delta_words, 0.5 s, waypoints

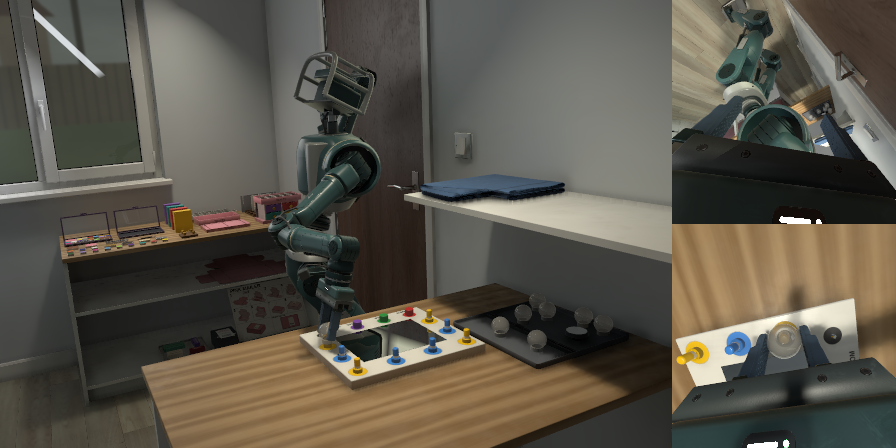R -55 555 1348, -26 96 -12, -43 0 90, 43. L -2 200 2411, 22 81 -54, 89 -40 -23, 110. Base. Camera 618, -1 21 98, 100 6 0

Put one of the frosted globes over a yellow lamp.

R down 13 tipaway 0 close 13 L right 0 B500500500
